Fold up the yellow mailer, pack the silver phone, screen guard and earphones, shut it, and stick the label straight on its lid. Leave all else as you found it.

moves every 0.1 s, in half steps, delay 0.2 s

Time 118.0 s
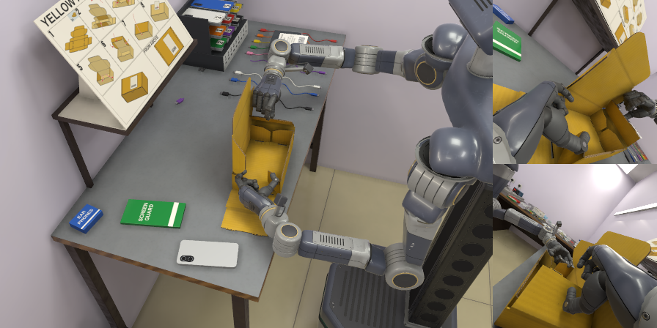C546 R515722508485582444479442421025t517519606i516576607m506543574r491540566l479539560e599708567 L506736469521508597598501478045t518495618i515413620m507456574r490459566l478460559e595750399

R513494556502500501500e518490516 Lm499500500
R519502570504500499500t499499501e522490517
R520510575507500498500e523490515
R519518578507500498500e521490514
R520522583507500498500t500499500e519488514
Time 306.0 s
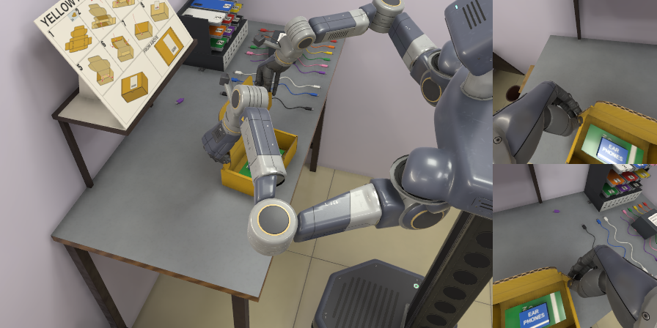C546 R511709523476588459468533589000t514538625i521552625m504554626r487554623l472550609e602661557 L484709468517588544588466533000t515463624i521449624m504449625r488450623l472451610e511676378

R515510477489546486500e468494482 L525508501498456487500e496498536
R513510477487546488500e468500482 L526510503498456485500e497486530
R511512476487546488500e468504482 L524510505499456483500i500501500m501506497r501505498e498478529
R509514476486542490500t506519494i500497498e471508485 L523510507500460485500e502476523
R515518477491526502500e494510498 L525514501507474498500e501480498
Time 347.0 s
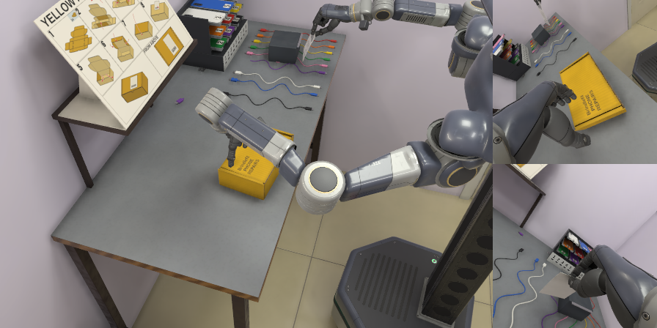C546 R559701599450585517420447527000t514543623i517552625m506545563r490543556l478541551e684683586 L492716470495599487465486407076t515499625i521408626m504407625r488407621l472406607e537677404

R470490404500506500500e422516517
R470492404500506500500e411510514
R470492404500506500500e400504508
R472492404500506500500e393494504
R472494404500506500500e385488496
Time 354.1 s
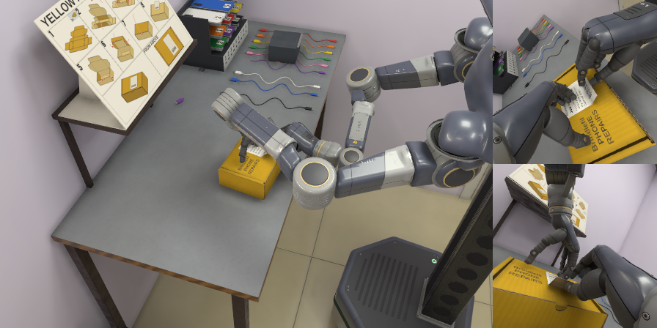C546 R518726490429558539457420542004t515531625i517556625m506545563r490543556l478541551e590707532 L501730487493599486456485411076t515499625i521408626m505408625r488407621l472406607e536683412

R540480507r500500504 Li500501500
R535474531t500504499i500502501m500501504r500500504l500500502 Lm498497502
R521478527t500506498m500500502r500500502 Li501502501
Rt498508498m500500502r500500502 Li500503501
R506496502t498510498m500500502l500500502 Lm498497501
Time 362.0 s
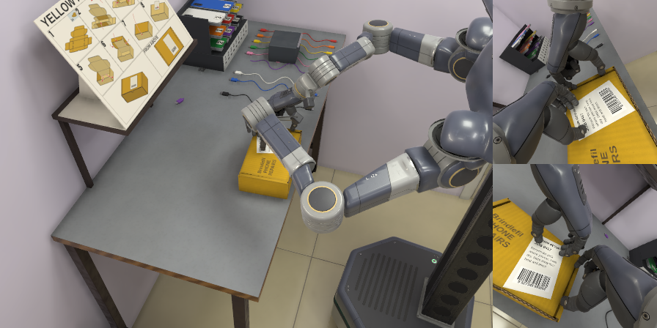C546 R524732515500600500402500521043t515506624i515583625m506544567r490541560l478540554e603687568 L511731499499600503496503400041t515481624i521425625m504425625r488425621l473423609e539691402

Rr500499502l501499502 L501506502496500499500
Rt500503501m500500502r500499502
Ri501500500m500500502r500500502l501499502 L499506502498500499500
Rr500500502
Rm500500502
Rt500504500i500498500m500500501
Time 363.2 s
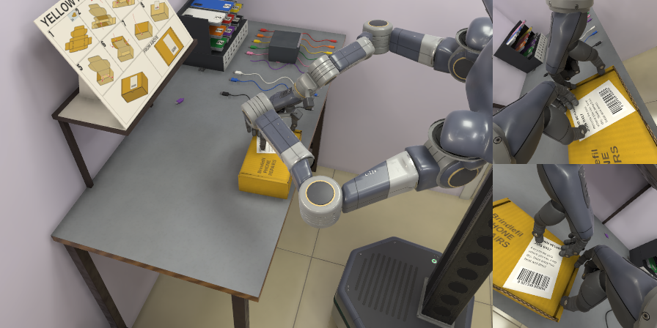C546 R524732515500600500402500521042t515506624i515584625m506543570r490541562l479540556e603687568 L511732499500600498496498400040t515481624i521426625m504426625r488425621l473423609e538689404

Rt500503501 L497506497498512499500
Rm500500502 L497506497498512499500m500499501
Ri500500501r500500501l501499501 L497506497498512499500
Rr500500501l501499501 L497506497498512499500i501502500
Rt501504500i501498500 L495506496498512501500
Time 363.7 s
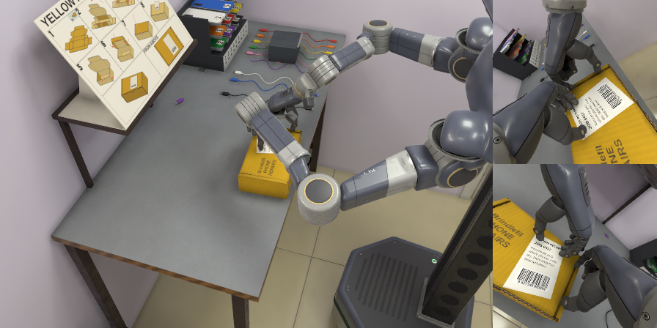C546 R524732515500600499402501521042t515506624i515584625m506543571r490540563l478540557e603687568 L510732499499600498484498401041t515481624i521424625m504426625r488425621l473423609e538690407

Rt501508500i501495500m500500499r500500499l500500499 L495506496496512501500
Rt501511500i501492500m500500497r500500497l500500498 L496506499496508499500
Rt501510500i501493500 L498506499498504499500
Rt500508500i500494500m500500497r500500497l501501498 L499506498
Rt500507500i500496500m500500497r500501498l501501498 Li499501500
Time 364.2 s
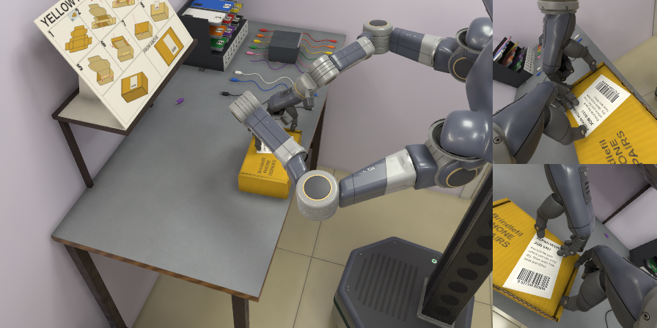C546 R524732515500600500402500521042t515506624i515583625m506543571r490540563l479539557e603687568 L509731498499600498474498403041t515481624i522425625m504425625r488425621l473423609e537690409

Rt500506500i500498500m500501498
Rt500505500i500499500m500501500r500501500 Lm499499501
Rt500504500i500501500m500500502r500500502l500500501 L499508498
Rm500499503l500500502 L499510498501498498500
Rt500503500m500499503r500500503l500499503 L497512497502498499500i500499501
Rm500500503
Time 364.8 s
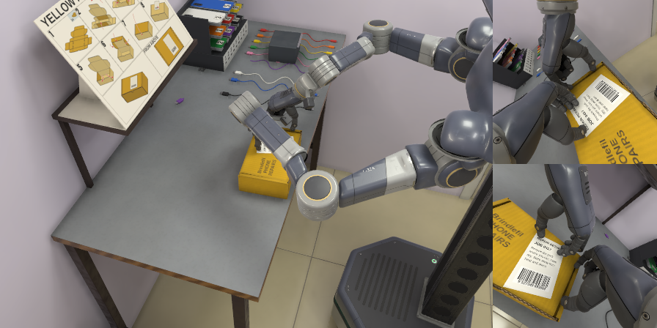C546 R525732515500600500402500521041t515507624i515582625m506544568r490541560l479540554e603687568 L509731498499600498473498404041t515481624i521426625m504425625r488425621l473423609e537690409

Ri500501500
Rr500500501l500500501 L498510499
Rm500500501 Li500499500m500500501
Rr499499501l500500501 L498510499498500499500
Rm500500501 L498512499502500499500
Rr500500501 Li500498499e502502494
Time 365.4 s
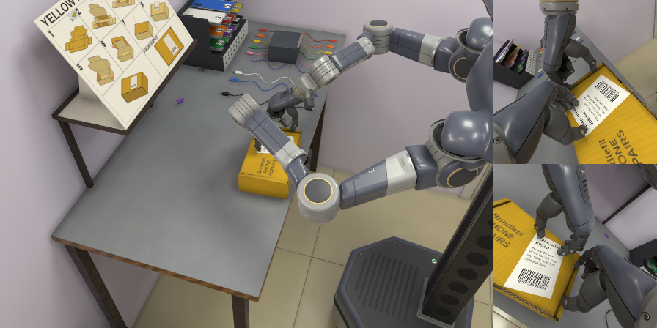C546 R525732515500600500402500521041t514507624i515582625m506544572r491541564l479539558e603687568 L509732498500600501474500403041t515481624i521426626m504425625r488425621l473423609e538691408

Lm500499501
Lt500500501
Li500501500
Lt499499501
L498512499500502500500
L496512499500508500500m500499500
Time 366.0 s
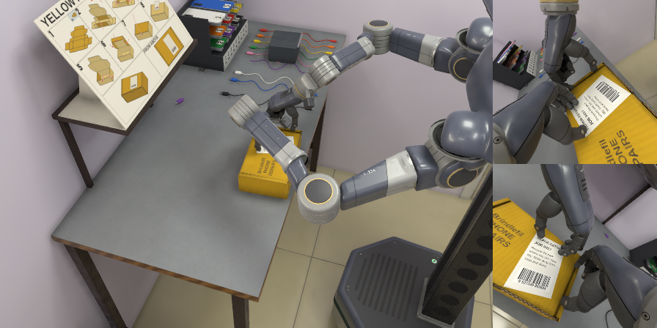C546 R525732515500600500402500521041t514507624i515582625m506544573r490541565l479539558e603687568 L509732498500600502474502403041t515481624i521425625m504425626r488425621l473423609e538691408

L494514498499512498500
L494514500499512498500t498501500
L494514500500512500500t496501500
L494514498500512500500t495502500
L492512498500512500500t494502500
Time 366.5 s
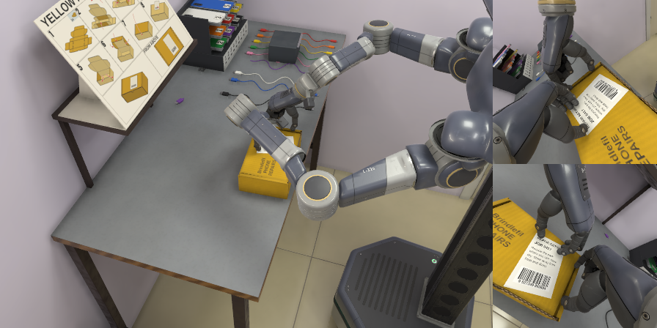C546 R525732515500600500402500521041t514507624i515582625m506544573r490541565l479539558e603687568 L509732498501600501467501406039t518480625i521426625m504425626r488425621l473423609e537690410

L492512498500512500500
L492512498500512500500t493503500
L492512498500512500500
L494512498500510500500t493504500
Lt495503500
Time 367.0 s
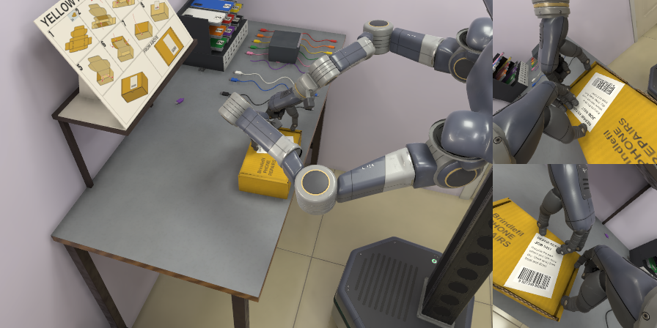C546 R525732515500600500402500521041t514507624i515582625m506544573r490541565l479539558e603687568 L508732498500600501457501410039t517479624i521426625m504425626r488425621l473423609e537690414

L496512499500502500500
hold
Lt496503501m500501500
L497506497
L496494493500498500500
L497488480501494498500t498503500
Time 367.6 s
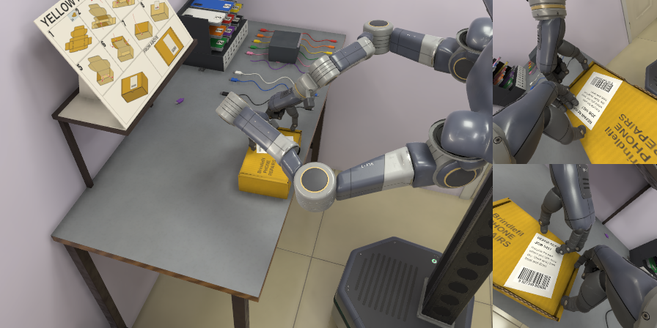C546 R525732515500600500402500521041t514507624i515582625m506544573r490541565l479539558e603687568 L507732498500600501453501412041t514481624i521426625m504425625r488425621l473423609e536690415

L500484465501490498500t502500500e506494458
L500488450500486500500t503498500e510498443
L501494440500482500500t503498500e515502434
L501500438500482500500
L500500442500482500500t501499499
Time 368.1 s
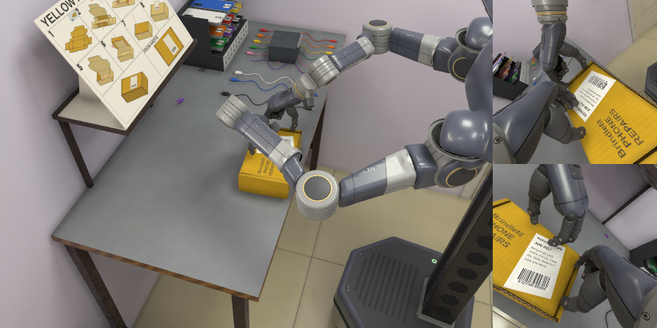C546 R524732515500600500402500521042t514506624i515582625m506544573r490541565l479539558e603687568 L507729490500600501460501409042t513483625i521426625m504425625r488425621l473423609e538689407

L501506452500486500500
L501512469500492500500
L500520485498496499500
L499524498498498499500
R505510504 L499520502
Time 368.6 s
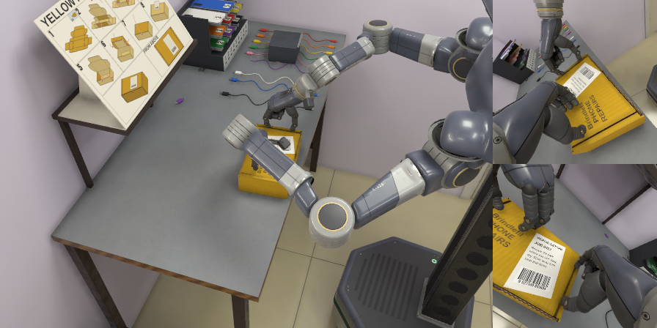C546 R524732515500600500402500521042t514506624i515582625m506544573r490541565l479539558e603687568 L507730476500600502473502404040t515481624i521426625m504425625r488425621l473423609e543692392

R510490501
R513470500 L500516500m500499500
R511454497i500501500m500500502r500500501l500500501 Lt500499501
R509462498e498474501
R504482499e499484502
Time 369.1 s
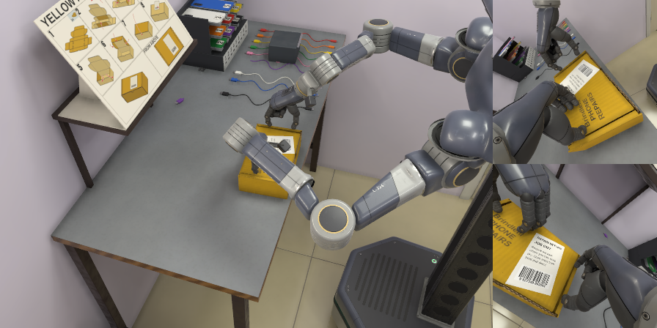C546 R526729515500600500402500521039t515509624i515583625m506544573r490541565l479539558e604686569 L507732476500600501474501403041t515482624i521426625m504426625r488425621l473423609e543693392

R502496501
Lm500499501
hold
Lm499498501
hold
R498502499 Lt499499500
hold
Lm500498501
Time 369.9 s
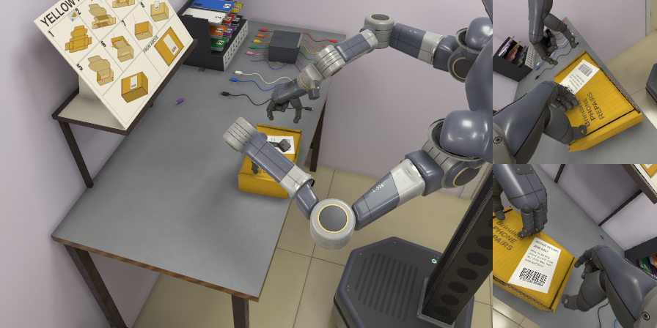C546 R527724514500600500402500521040t514509624i515584625m506544575r490541566l478539559e604683569 L507732476500600500474500403040t515481625i521426625m504426625r488425621l473423609e543693392

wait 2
Rt500499501i500501501
Rt501494501i500507501
Rt500487501i500510501 Lm500497501
Rt501486500i500517499
Rt500486498i500512498
Rt500490498i500510498
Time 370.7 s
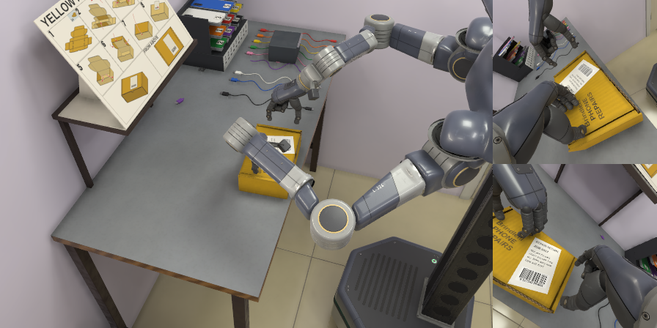C546 R527724514500600500402500521049t515503625i515591626m506544575r490541566l478539559e603683569 L507732475500600500474500403040t515481624i521426625m504426625r488425621l473423609e543693392

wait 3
Lt498500500
hold
hold
R520502468502504509500t500507502i500493502 Lm500497502
R539506436505508518500t500515501i500484501
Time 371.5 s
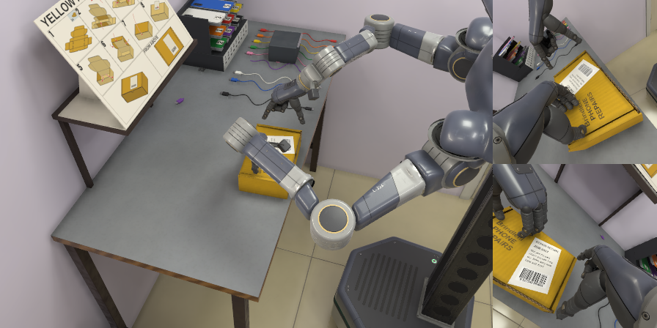C546 R527724514500600500402500521072t515488623i515606623m506544575r490541566l478539559e603683569 L506732475500600500474500403040t515481624i521426625m504425625r488425621l473423609e543693392

R538512426505506518500t500515500i500483498
R528518433502504513500t500511498i500488494
R514524444502502507500t500508493i501488483e473508465
R503528453501502502500t501511486i501489485e473506463
R498530456t501510485i501492490e477510466 Lm500496501
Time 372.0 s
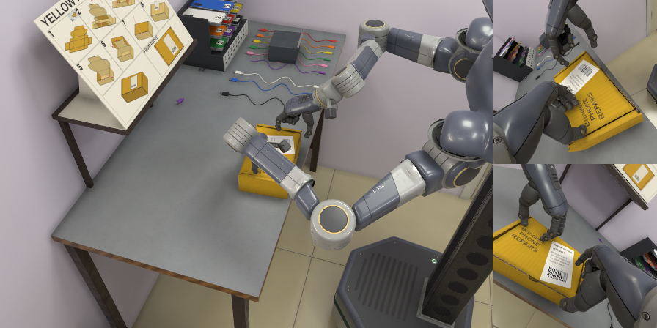C546 R534726500488599503404487525047t515504624i515587622m506544575r490541566l478539559e599686563 L507732476500600501474501403040t515481624i521426625m504426625r488425621l473423609e543693392

R500530458t501507489
R501518475t500504495
Rt499500500i500498499 L502516501
Rt500502499i500500499
hold
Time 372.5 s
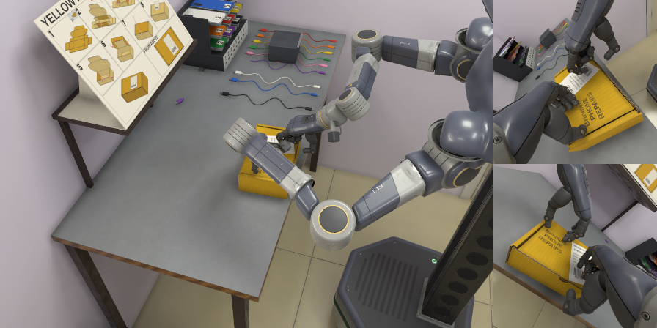C546 R534733489487599504404486526028t516517607i516575608m506544575r490541566l478539559e593688554 L506732475500600501474501403040t515481624i521426625m504425625r488425621l473423609e543693392

R500500500
R500500500i500500501 Lm501496502
R496502501
R486502504 Lt498500501
R480504505
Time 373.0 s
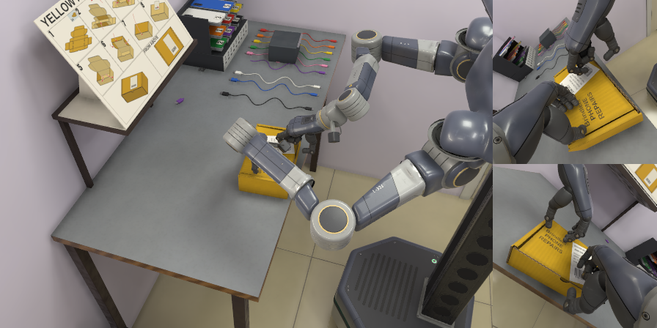C546 R534733489487599504404486526026t516519606i516575608m506544575r490541566l478539559e593688554 L506732475500600501474501403040t515481624i521426625m504425625r488425621l473423609e543693392

R482504503 Lt497500501
R489506501 Lm500496501
R494506500 Lt497500500
R498506501
R498508501
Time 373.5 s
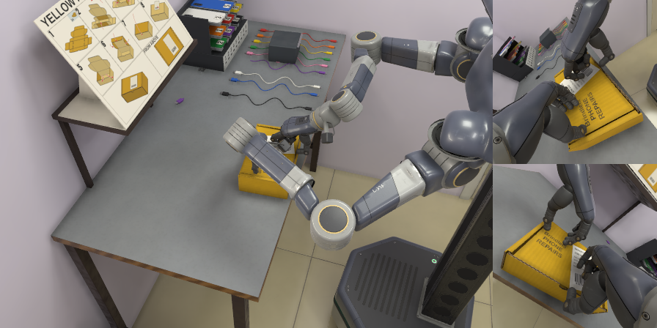C546 R530735489487599504404486526025t516519606i516575608m506544575r490541566l478539559e592689554 L506732475500600501474500403040t515481625i521426625m504425626r488425621l473423609e543693392

Lm499496501
R499502502
hold
Lt498501499
hold
L500510500
Rt500499501 L500496500
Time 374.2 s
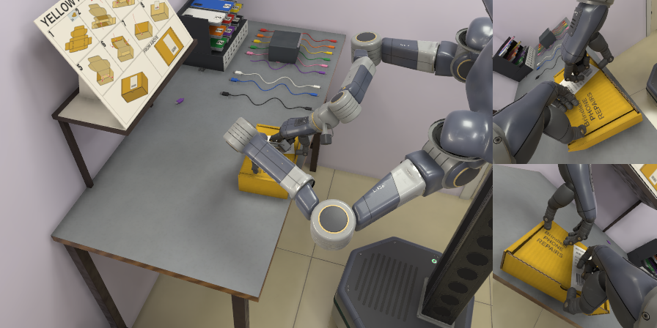C546 R529736489487599504404486526025t516519606i516575608m506544575r490541566l478539559e592689553 L507732475500600501474500403041t515481624i521426625m504425625r488425621l473423609e543693392

L494488500
L485482502498500499500t501500501m501499501e490480512
L477484502498500501500m501503499e486476519
L470492502495500503500t502500500
L472502502m500503499
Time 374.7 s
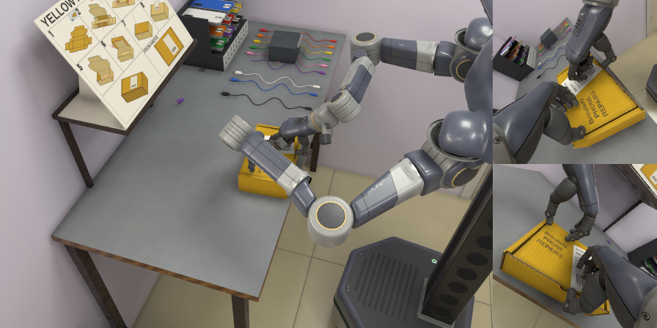C546 R529736489487599504404487526026t516518606i516575608m506544575r490541566l478539559e592689553 L504729475500600500474500403043t513482624i521426625m504422627r488425621l473423609e542691393

L479510502498500501500
L489516501
L498520501
L502516501
Li500499500
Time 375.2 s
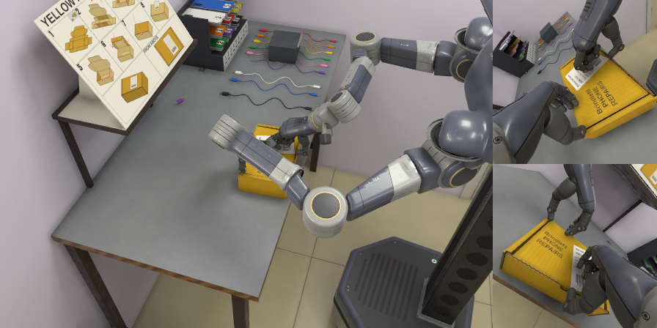C546 R529736489487599504404487526026t516518606i516575608m506544575r490541566l478539559e592689553 L498731476499600498474498403041t515482624i521426625m504426625r488425621l473423609e540689397

L501516498498500499500t500499501
hold
hold
Lt500495499i500502500m500501500
R504500499502500509500 L501516498t500494499i500503500
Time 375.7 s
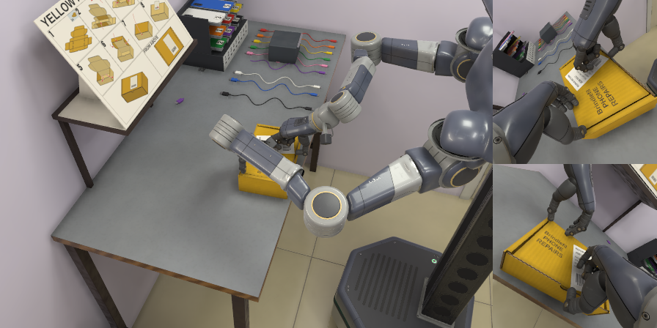C546 R529736489487599504404486526025t516519606i516575608m506544575r490541566l478539559e592689553 L498732476499600497474497404041t515482624i521426625m504426625r488425621l473423609e540690398

R510494495506500521500 Lt500495499i500502500
R513492491508500529500e498496499 Lt500496499
R513492491509500534500 Lt500496500i500501500m500500501
R510492493510500536500 Lt500497500
R509496492510500538500 Lt500496500
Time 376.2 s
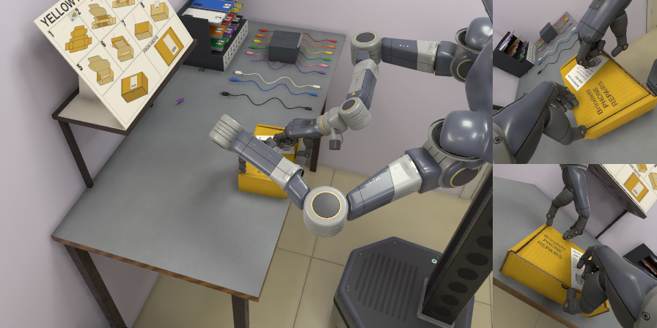C546 R530734489471595508408469525026t516518607i516575608m506544575r490541566l478539559e592689553 L498732476499600498474498404040t515481624i521426625m504427624r488425621l473423609e540690398

R509498492511500541500t500500499
R509500492511500541500e492512479 Lt500497500
R506500493509500540500e490508476
R501502498510500538500e492512477
R498504499509500528500 Lt500498500
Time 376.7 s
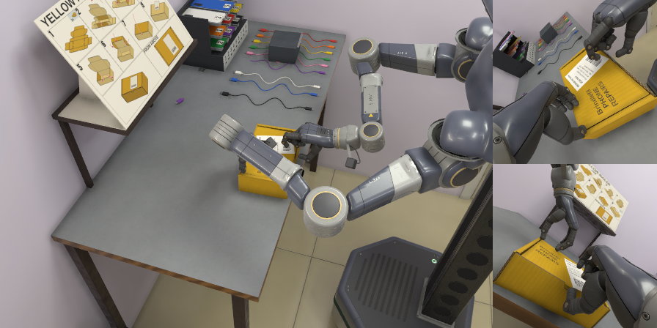C546 R532733487438577517426436520026t516518606i516575608m506544575r490541566l478539559e591693549 L498732476499600498474498403040t515481624i521426625m504427625r488425621l473423609e540690398

R494502500504500514500
R493500502 Lm500499500
R493500504
R493500504
R493500504
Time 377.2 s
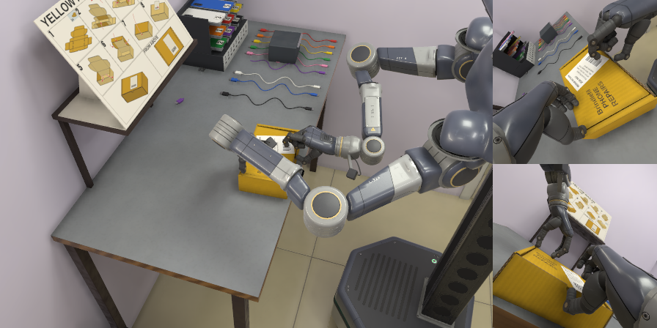C546 R530733487426564520438423517026t516518606i516575608m506544575r490541566l478539559e590695545 L498732476499600498474497404040t515482624i521426625m504427625r488425621l473423609e540690398

R493500502t501500500 Lt500497500
Lt500496500m500500501
Rt502500500
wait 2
R495498503 Lt500498500
R495494503t502500501
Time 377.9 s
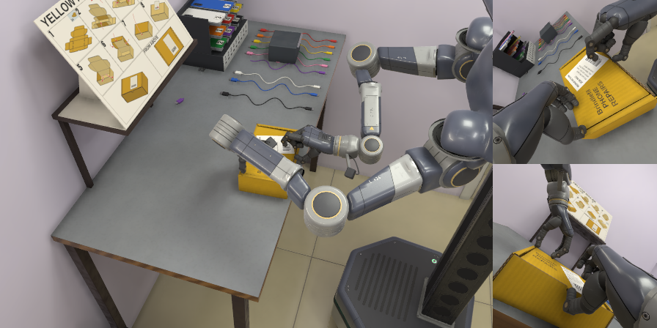C546 R529733487426564520438423517026t516518606i516575608m506544575r490541566l478539559e590694546 L498732476499600498474497403040t515481624i521426625m504427625r488425621l473423609e540690398

R496492501 Li500500501
R496492501t501501500 Lt500499500m500499500
R496492501t500502500
R496490501
R498490501
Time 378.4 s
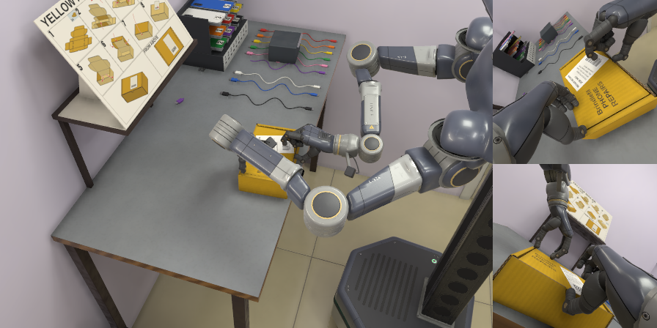C546 R529732487426564520438424517027t517517607i516575608m506544575r490541566l478539559e590694546 L498731476499600498474498403040t515482624i520427625m504426625r488425621l473423609e540690398

R502492501t499500500 Li500499500
hold
hold
hold
R506500500 L501504498t500498500
R511500497 L501494498498496499500t500497500
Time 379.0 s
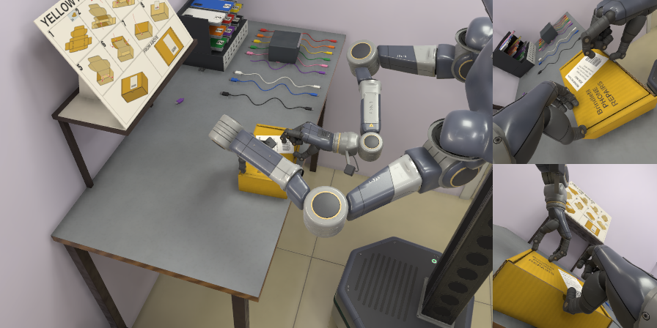C546 R528730487426564520438423517025t516519607i516575608m506544575r490541566l478539559e590693546 L498731476499600498474498403040t515481624i521426625m504426625r488425621l473423609e540690398

R511502497 L500490500500488500500i500501500
R511502497 L498486499501482502500t500501500i500499500
R511502497 L498490499501476502500i500499500e505494483
R508502500 L499496502500484500500
L502500501500494500500
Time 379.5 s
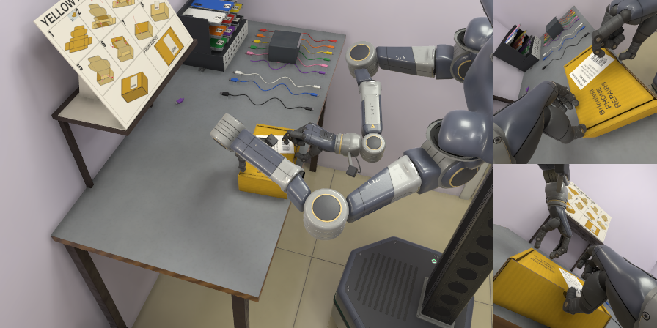C546 R530730486426564520438423517025t516519607i516575608m506544575r490541566l478539559e590694546 L497730476499600498484498401039t515480624i521426625m504426625r488425621l473423609e541690396

hold
hold
L504498501
L504498501500498500500
R504502501 L502500501500490500500
R504506501 L499506502500484500500
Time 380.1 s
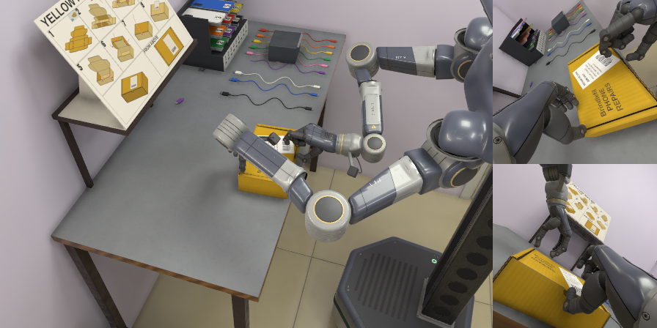C546 R530731486426564520438423517025t516519607i516575608m506544575r490541566l478539559e590694546 L496730475500600498489498401040t515481624i521425625m504426625r488425621l473423609e541689394

R504508501 L499508502500486500500
R502508499 L501510502500492500500
R502506499 L502514501
R502506501 L502516499
R497504503 L502516499
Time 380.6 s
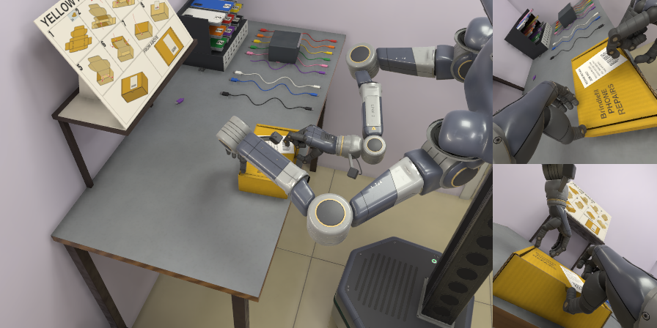C546 R531732486426564520438423517025t516519607i516575608m506544575r490541566l478539559e590695546 L496731476500600498500498400040t515481624i521426625m504426625r488425621l473423609e542690393

R493500504 Li501499501
R491500504
R491500504 Li501498501
R491498504
R488498505
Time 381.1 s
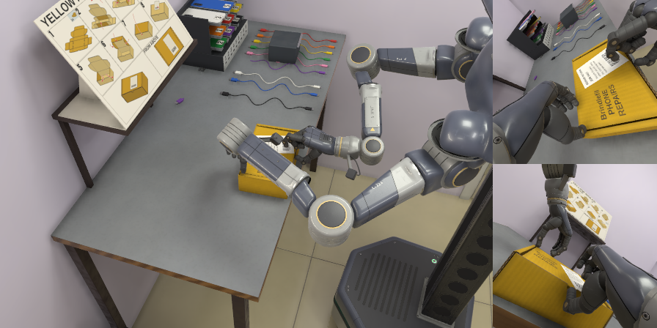C546 R529733487426564520438423517025t516519607i516575608m506544575r490541566l478539559e590696546 L496732476500600500500500400040t515481624i521427625m504426625r488425621l473423609e542691393

Li501498501
Li501498501
Rt502500500 Li501497501
hold
Rt503500500
R493498502
R493496502 Li501496501
R494494500t503501500
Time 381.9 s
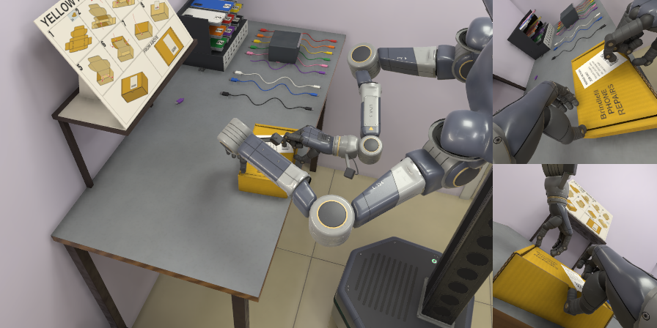C546 R529733487426565520438424517026t515518606i516575608m506544575r490541566l478539559e590696546 L496732476500600500500500400040t515481624i521426625m504426625r488425621l473423609e542691393

R494492500
hold
R496492501t503502500 Li502496502
R496492499
R496494499
